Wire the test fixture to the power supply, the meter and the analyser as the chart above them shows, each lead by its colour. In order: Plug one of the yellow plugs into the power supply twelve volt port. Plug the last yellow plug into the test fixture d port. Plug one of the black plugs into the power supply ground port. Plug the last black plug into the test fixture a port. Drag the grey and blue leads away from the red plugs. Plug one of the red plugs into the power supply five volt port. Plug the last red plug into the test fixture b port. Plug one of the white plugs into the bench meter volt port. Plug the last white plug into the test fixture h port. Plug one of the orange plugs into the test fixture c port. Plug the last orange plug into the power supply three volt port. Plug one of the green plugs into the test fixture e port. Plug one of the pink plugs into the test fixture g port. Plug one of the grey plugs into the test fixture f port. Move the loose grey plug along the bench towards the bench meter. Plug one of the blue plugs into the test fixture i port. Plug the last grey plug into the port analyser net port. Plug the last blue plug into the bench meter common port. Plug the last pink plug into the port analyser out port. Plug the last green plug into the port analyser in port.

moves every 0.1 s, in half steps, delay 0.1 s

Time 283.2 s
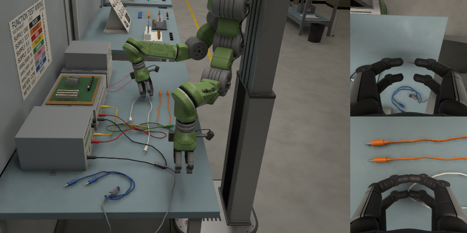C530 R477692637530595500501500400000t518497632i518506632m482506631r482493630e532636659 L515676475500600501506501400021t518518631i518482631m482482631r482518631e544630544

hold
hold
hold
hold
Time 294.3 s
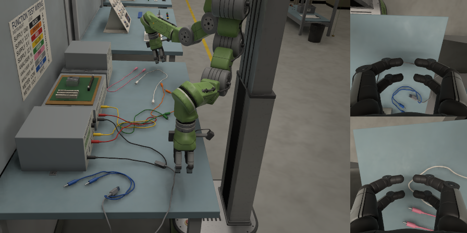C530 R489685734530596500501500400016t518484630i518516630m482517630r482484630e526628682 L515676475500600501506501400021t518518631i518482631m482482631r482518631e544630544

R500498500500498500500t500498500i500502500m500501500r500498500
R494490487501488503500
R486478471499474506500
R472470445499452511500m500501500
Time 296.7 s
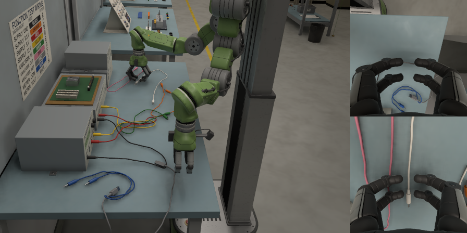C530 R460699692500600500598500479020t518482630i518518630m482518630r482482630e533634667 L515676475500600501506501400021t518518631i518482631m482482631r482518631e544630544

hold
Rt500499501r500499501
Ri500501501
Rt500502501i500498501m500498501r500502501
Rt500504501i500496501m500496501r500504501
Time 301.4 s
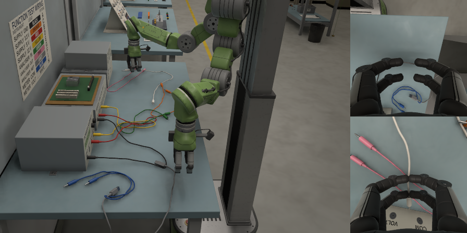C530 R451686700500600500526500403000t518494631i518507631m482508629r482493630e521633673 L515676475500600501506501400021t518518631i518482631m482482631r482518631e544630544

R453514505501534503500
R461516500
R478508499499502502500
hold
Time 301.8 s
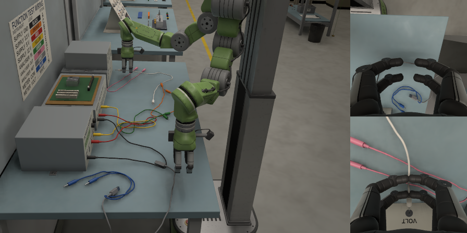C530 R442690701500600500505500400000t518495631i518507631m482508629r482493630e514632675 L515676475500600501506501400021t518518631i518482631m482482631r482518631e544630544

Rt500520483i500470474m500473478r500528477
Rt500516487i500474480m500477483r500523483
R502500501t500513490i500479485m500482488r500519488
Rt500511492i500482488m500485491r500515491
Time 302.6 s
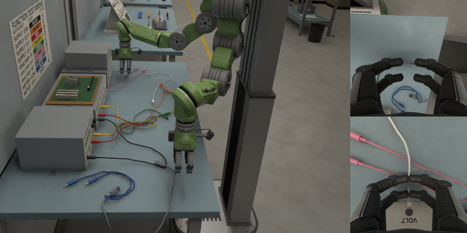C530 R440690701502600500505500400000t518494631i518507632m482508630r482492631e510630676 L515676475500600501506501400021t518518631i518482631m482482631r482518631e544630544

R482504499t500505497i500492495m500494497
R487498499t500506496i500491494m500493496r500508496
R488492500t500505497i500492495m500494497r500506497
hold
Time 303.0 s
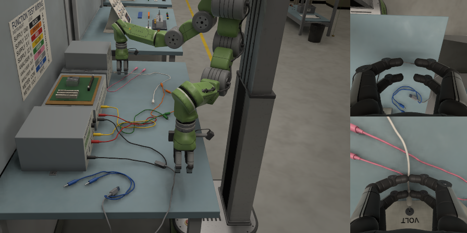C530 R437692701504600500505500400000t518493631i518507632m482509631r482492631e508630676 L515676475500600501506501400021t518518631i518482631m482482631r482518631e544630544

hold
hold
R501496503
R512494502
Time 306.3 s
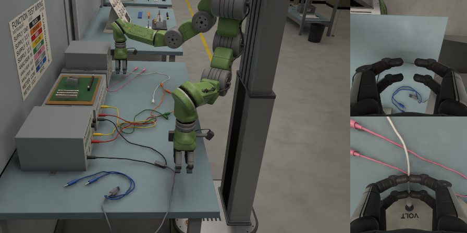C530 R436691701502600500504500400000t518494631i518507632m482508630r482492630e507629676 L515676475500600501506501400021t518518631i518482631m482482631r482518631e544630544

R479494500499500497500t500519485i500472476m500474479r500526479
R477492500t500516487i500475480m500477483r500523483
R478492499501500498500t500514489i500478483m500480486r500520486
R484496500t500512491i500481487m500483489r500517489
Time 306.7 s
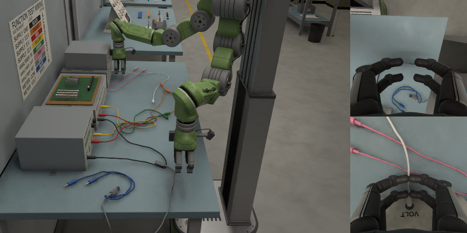C530 R433690701504600500504500400000t518494631i518507632m482508630r482492630e504628677 L515676475500600501506501400021t518518631i518482631m482482631r482518631e544630544

R491496499i500480486r500518488
R496498500t500513490m500482487
R497498501i500479485m500481487r500519487
Rt500514489i500478484m500480486r500520486
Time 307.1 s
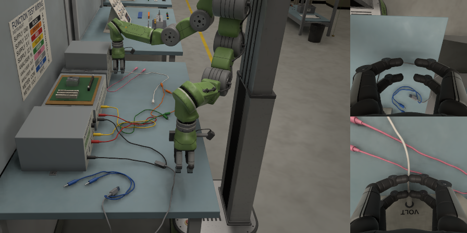C530 R433690701504600500504500400000t518494632i518507632m482508631r482492631e503627677 L515676475500600501506501400021t518518631i518482631m482482631r482518631e544630544

Ri500477483r500521485
Rt500515489m500479485
Rt500515488i500476482m500478484r500522484 Li500501500
R498498499t500512490i500480485m500482487r500519487 Lt500495500i500505500m500505500r500495500
R503498499t500502495i500492492m500493494r500507494
R509488501t500491499i500507498m500506499r500494499 L487500502i500505500m500505500r500495500
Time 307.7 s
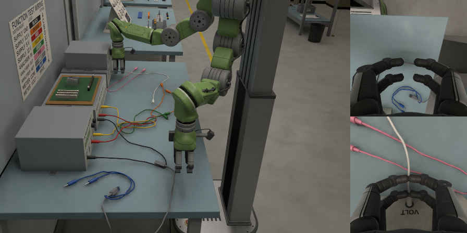C530 R433690701504600500504500400000t518493631i518507632m482508631r482492631e504627677 L515676475500600501506501400014t518515631i518485631m482485631r482515631e544630544

R516472500t500489500i500511499m500510500r500490500 L467500502499500502500t500501499i500501499m500501499r500499499
R544460504501500503500t500489500i500513500m500511500r500489500 L436498503t500495497i500510495m500509495r500491495
R577460510499500506500t500494500i500508501m500507501r500493501 L406498506500500504500t500499500i500501500m500501500r500499500
R601462525499500506500t500499500m500502500 L387500509t500496498i500507497m500507497r500493497
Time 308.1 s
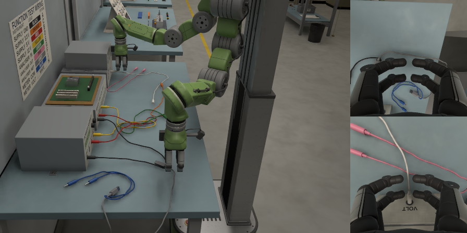C530 R441684702502600500504500400021t518481630i518518630m482518630r482482630e512630675 L502676476499600500506500400004t518511629i518491628m482491628r482509628e540630542

R601460549 L377500510500500504500t500491494i500514492m500514492r500486492
R597466567500498500500 L372498510499500506500t500501501i500497502m500498502r500502502
R595478580 L369498512t500503503m500494504
R596490585 L371506512499500506500
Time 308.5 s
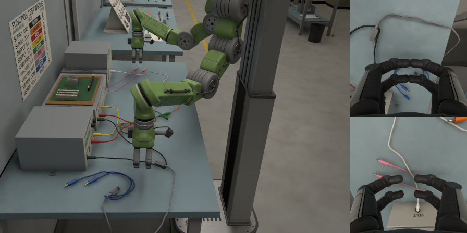C530 R461677714499600500505500400020t518482631i518518630m482518630r482481631e526630675 L476676478497600500506501400003t518511629i518492629m482491629r482509629e527628535

R597498588501498498500 L374514511
R598500586 L384530510499500506500
R599500584 L395546507r500501500
R597500583 L419552504
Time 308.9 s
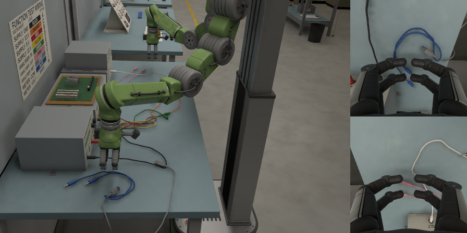C530 R481676731499600500506500400020t518482631i518518630m482518630r482481631e533630677 L451683480495600500506500400008t518512630i518488631m482488631r482511631e513623530

R595500580499498497500 L444542500500500504500
R580500569 L470526499
R561500554 L488510500
R537500533
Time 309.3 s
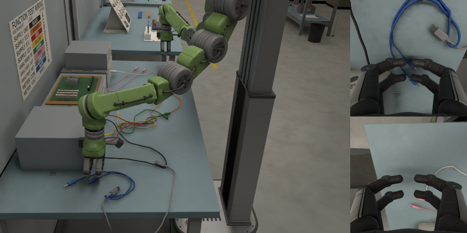C530 R497676745500600499507499400020t518482631i518518630m482518630r482481631e536629681 L443689480494600500506501400008t518512631i518488631m482488631r482512631e507621528

R517500514
R505500503
L501500498
hold
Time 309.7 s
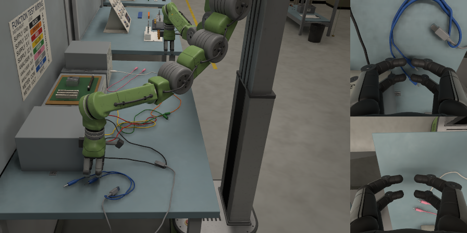C530 R499676747500600500507500400020t518482631i518518630m482518630r482481631e536629682 L443689480493600500506501400008t518512631i518488631m482488631r482512631e507621528

L501506498
L500516500
L500524500
L500528500
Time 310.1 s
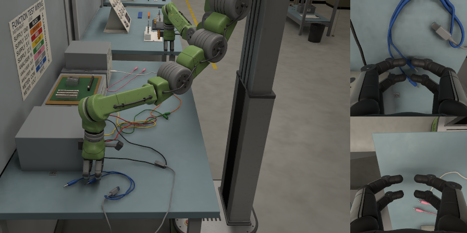C530 R499676747501600500507500400020t518482631i518518630m482518630r482481631e536629682 L442693480493600500506501400008t518512631i518488631m482488631r482512631e506621527

L500526500
L506528501
L520518502
L536512505
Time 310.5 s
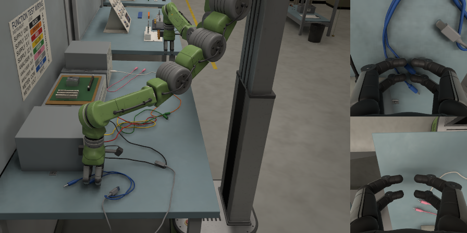C530 R499676747501600500507500400020t518482631i518518630m482518630r482481631e536629682 L442696479493600500506500400008t518512631i518488630m482488631r482511629e506620527

L547510506r500502503
L550510505r500503504
L550508505r500503505
L550508505r500504505
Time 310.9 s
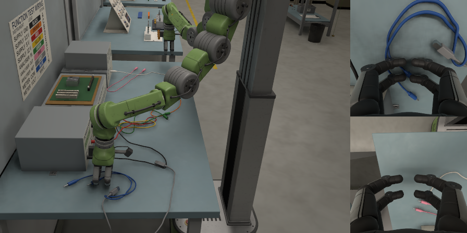C530 R499677747500600500507500400020t518482631i518518630m482518630r482481631e536629682 L452697480492600499506500400008t518512631i518488631m482487631r482510628e514627531

L545500505r500504505
L537482500r500501500
L525470501r500499499
L511460501r500498498
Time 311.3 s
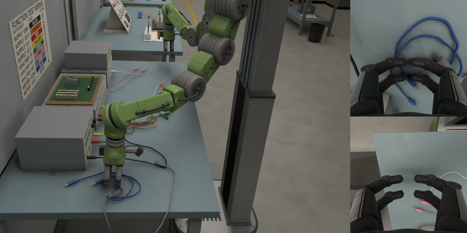C530 R499676747501600500507500400020t518482631i518518630m482518630r482481631e536629682 L459695480493600500506500400008t518512631i518488631m482488631r482513632e520630533

L499466502
L497482501
hold
hold
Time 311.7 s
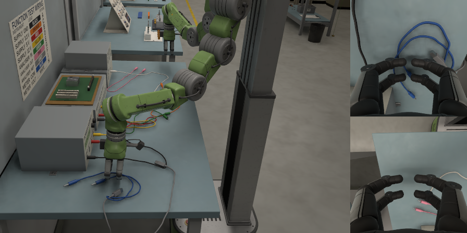C530 R499676747501600500507500400020t518482631i518518630m482518630r482481631e536629682 L459690480493600500506500400008t518512631i518488631m482488631r482512631e520629533

R499500497502498501500 L504496500t500501500r500501500
R491502483502486501500e502494488 L512480500t500506500i500494500m500494500r500506500e500502500
R479506465500472500500 L523462500
R460508438500454500500 L553448496
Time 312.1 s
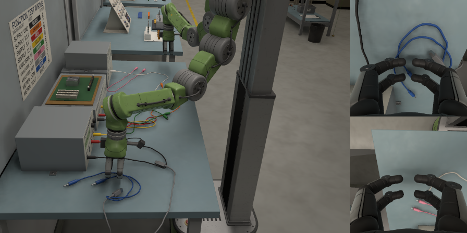C530 R496677743500600500517500401020t518482631i518518630m482518630r482481631e537628679 L461687480493600500506500400016t518517631i518484631m482484631r482516631e521630534

R444510417500438500500 L586446491500500496500m500498500
R433510404499428502500 L608456488
R429506402499426502500 L620474488501500494500
R427506398497424501500 L626488489501500494500
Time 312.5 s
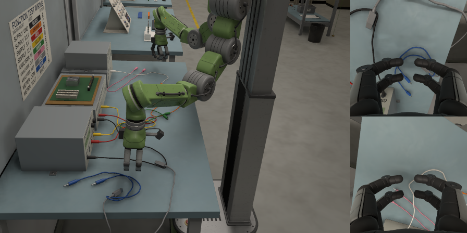C530 R485679727500600501555501416020t518482631i518518630m482518630r482481631e537628673 L478678479494600500506500400020t518518631i518482631m482482631r482518631e528631536

R425506397497424501500 L628494490501500494500
R426506396497426501500 L625496491501500494500
R430506393499428502500 L616494490501500494500
R446504386499434502500 L593494491
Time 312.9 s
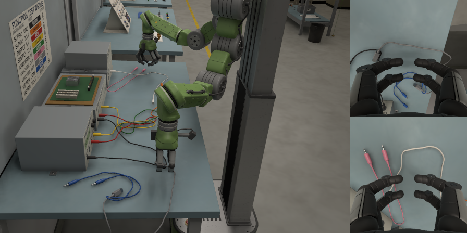C530 R467680703501600501593500462020t518482631i518518630m482518630r482481631e535628668 L506677476498600500506500400020t518518631i518482631m482482631r482518631e541632543

R468504378499444502500 L566496494500500496500
R502502376497462501500 L537498496
R528500378497476501500
R545500381497484501500e535506488 Le500488500
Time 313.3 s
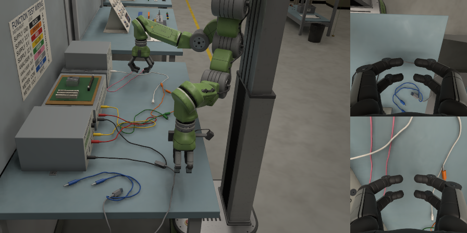C530 R466681677500600501600500492020t518482631i518518630m482518630r482481631e541629664 L515676475499600500506500400020t518518631i518482631m482482631r482518631e544632544

R552500380497490501500
R554502381497492501500
R555510384497492501500
R551522391497492501500e531502513 Le500502500
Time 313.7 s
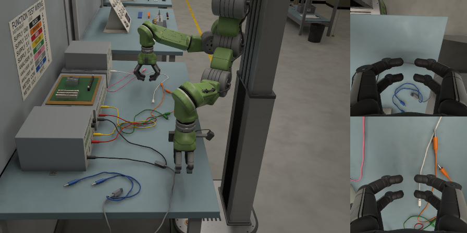C530 R476682652500600501600500500020t518482631i518518630m482518630r482481631e551630664 L515676475500600500506500400020t518518631i518482631m482482631r482518631e544631544

R546536400498492499500
R532544433
R515546469
R505530491
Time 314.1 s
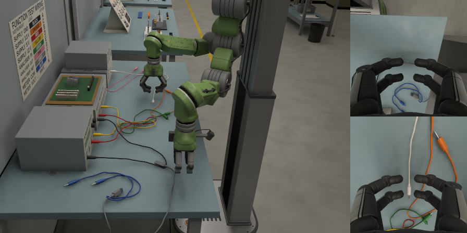C530 R483689638500600502600500504020t518482631i518518630m482518630r482481631e554631666 L515676475500600500506500400020t518518631i518482631m482482631r482518631e544631544

R503512499
R502500501497500501500
hold
R501500503
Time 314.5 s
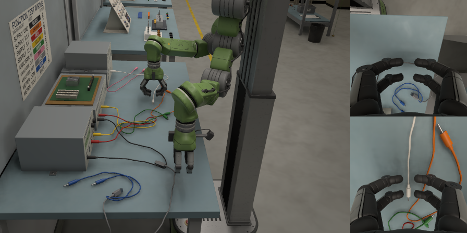C530 R483691637500600500600500504020t518482631i518518630m482518630r482481631e554633666 L515676475500600500506500400020t518518631i518482631m482482631r482518631e544631544

R501502503
R501516503500502500500
R501530503
R502538504500502500500
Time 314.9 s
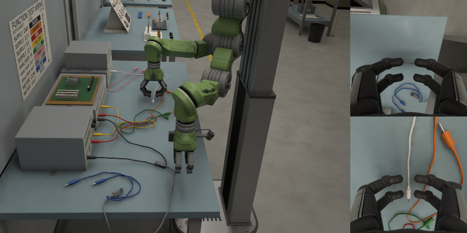C530 R483695637500600500600500503020t518482631i518518630m482518630r482481631e554634666 L515676475500600500506500400020t518518631i518482631m482482631r482518631e544631544

R502534504
R502522501499502502500
hold
Rt500499501i500500501m500500501r500500501
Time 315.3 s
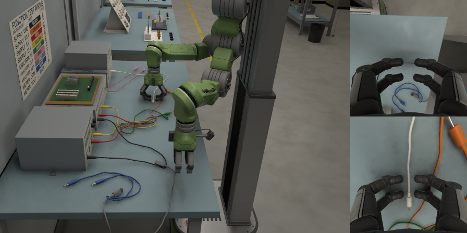C530 R483699638499600500600501502020t518483630i518518630m482518630r482482630e555635666 L515676475500600500506500400020t518518631i518482631m482482631r482518631e544631544

Ri500500501
Rt500503501i500498501m500498501r500502501
Rt500505501i500496501m500496501r500504501
Rr500504501
Rt500503500i500496500m500496500r500505500 L501498503
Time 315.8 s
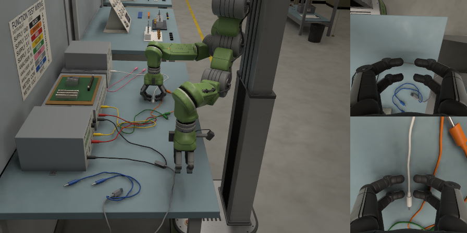C530 R483699637499600500600501502012t518487630i518515630m482515630r482485630e555635666 L515676475500600500506500400020t518518631i518482631m482482631r482518631e544631544

Rt500503500i500495500m500496500r500505500
R502506504m500496500r500505500
R502506504t500502501i500496501m500496501r500504501
Rt500503501i500496501m500496501r500504501
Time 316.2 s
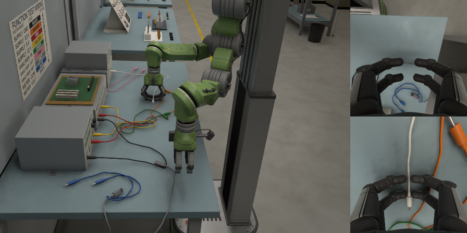C530 R483699637499600500600501502005t518490630i518511630m482511630r482490630e555635666 L515676475500600500506500400020t518518631i518482631m482482631r482518631e544631544

Ri500496501m500501501r500499501
Rt500504500i500495500
Rt500504500i500495500
Rt500504500i500495500
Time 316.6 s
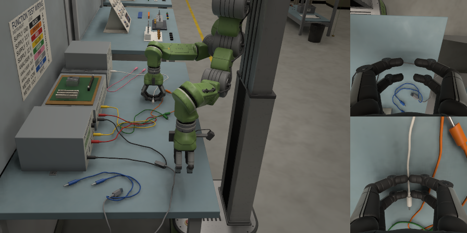C530 R483699637499600500600501502000t518493631i518508631m482511630r482490631e555635666 L515676475500600500506500400020t518518631i518482631m482482631r482518631e544631544

Rt500503498i500494497m500494497r500506497
Rt500511491i500482487m500482488r500518488
Rt500518485i500473477m500473479r500528478
Rt500520483i500470474m500472476r500529475
Rt500519485i500471476m500473479r500528477
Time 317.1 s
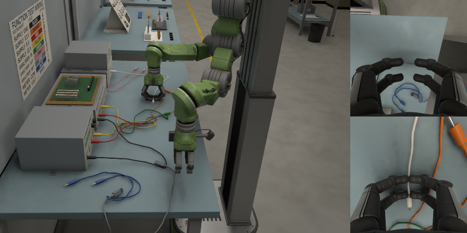C530 R483699638499600500600501502000t518494629i518506629m482508628r482493629e555635666 L515676475500600500506500400020t518518631i518482631m482482631r482518631e544631544

R503502502
R503498502
R501496503
R501496503t500518486i500473478m500474481r500526480
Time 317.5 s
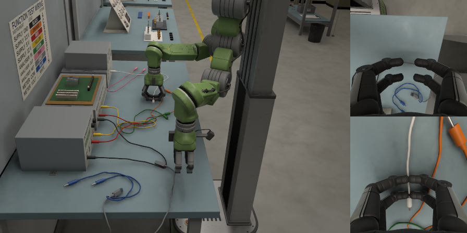C530 R483699638500600500600500502000t518494629i518506629m482508628r482493628e555635666 L515676475500600500506500400020t518518631i518482631m482482631r482518631e544631544

R502496501t500515490i500477483m500478486r500522485
R502494501t500511492i500481487m500483490r500517489
R502484501t500509494i500485491m500486493r500514492
R501474503t500510493i500484489m500486492
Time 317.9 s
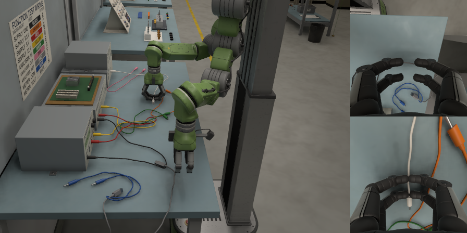C530 R483698638500600500600500502000t518494630i518507631m482508629r482493630e555635666 L515676475500600500506500400020t518518631i518482631m482482631r482518631e544631544

R502468501
R502468501i500483489m500485491
R502480501
R501492503
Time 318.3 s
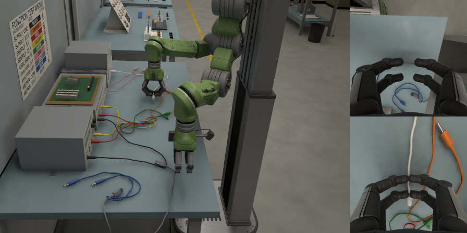C530 R483691638499600500600501502000t518493631i518507631m482509630r482493630e555633666 L515676475500600500506500400020t518518631i518482631m482482631r482518631e544631544

Ri500483488
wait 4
R501500503
hold
hold
hold
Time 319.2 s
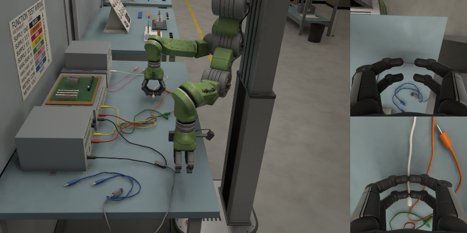C530 R483691638500600500600500502000t518493631i518507631m482509630r482493630e555633666 L515676475500600500506500400020t518518631i518482631m482482631r482518631e544631544

R496482502500510500500
R489468503500522500500
R473474503500546500500
R460490502498568499500
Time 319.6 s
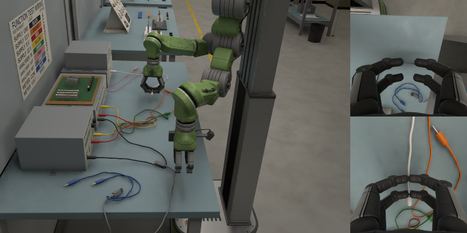C530 R480687638500600500599500485000t518493631i518507631m482509630r482493630e552633665 L515676475500600500506500400020t518518631i518482631m482482631r482518631e544631544

R449496501500580500500t500512492i500481487m500484490r500516489
R447496500500584500500t500514490i500479484m500481487r500519487
R448496498499584502500t500516488i500476481m500478484r500522484
R448496498499582502500t500518486i500473478m500475481r500524481
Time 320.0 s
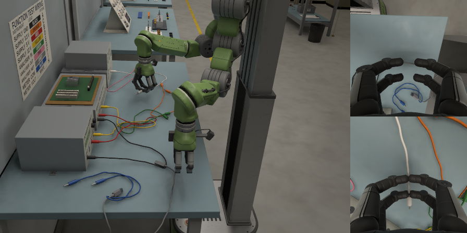C530 R469687638500600500574500433000t518494631i518507631m482508630r482493630e542635661 L515676475500600500506500400020t518518631i518482631m482482631r482518631e544631544

R445496496499582502500t500519484i500471475m500473479r500527478
R443498495499582502500t501521482i500469471m500471475r500529475
R437502494499576502500
R432506494499566502500m500471476
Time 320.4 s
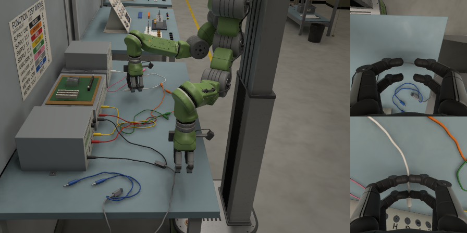C530 R457687636499600500525500403000t519494631i518507631m482508629r482493630e530635658 L515676475500600500506500400020t518518631i518482631m482482631r482518631e544631544

R436512495499542502500t500521482
R450514499i500469472
R472510500501504503500
hold
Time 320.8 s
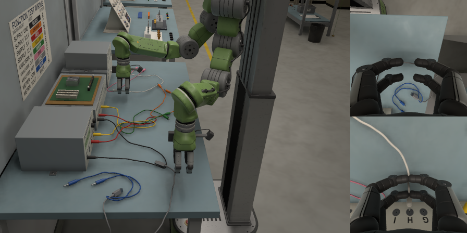C530 R446689635499600500506500400000t519494631i518507631m482508629r482493630e521635656 L515676475500600500506500400020t518518631i518482631m482482631r482518631e544631544

Rt500518486i500472477m500475481r500525480
Rt500515489i500477483m500479486r500521486
Rt500511492i500482487m500484490r500516490
Rt500511492i500483488m500485491r500515491
